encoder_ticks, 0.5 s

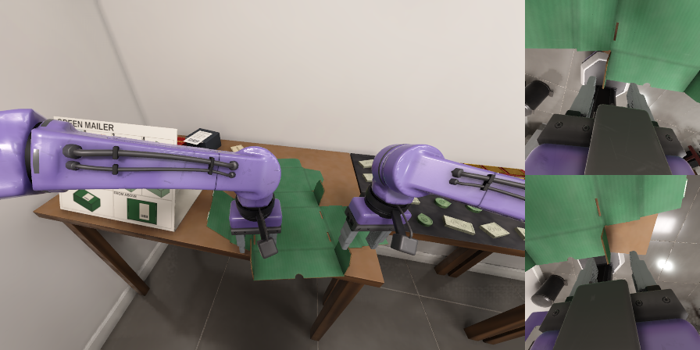R joints 154 66 47 129 -27 -105 88, 367 -234 103, 1 5 -100, -1 -100 -5, 56. L joints 147 13 59 109 -15 -80 91, 372 -3 102, 0 0 -100, 0 -100 0, 54. Torso joints 568. Base. Camera 134 -3 495, 78 -4 -63, -5 -100 0
3798,2796,2582,3521,1739,848,3048,56,3718,2196,2718,3287,1879,1137,3086,54,568,0,0,2048

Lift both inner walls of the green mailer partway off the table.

3724,2982,2544,3352,1684,824,2792,70,3571,2049,2691,3031,1860,1112,3030,94,568,0,0,2048
